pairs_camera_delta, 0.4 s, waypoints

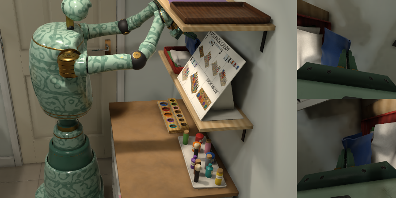R 241 -332 1815, 83 41 38, -54 76 35, 4. L 214 -421 1960, 83 41 38, 54 -77 -35, 5. Base. Camera 1896, 4 -88 -48

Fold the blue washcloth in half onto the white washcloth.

R: position x=+33 y=+12 z=+14 rotation rx=+0.1 ry=+0.1 rz=-0.4 grip=-3 | L: position x=+32 y=+12 z=+14 rotation rx=+0.1 ry=+0.2 rz=-0.3 grip=-1 | base forward=+0 left=+0 turn_left=+0.0
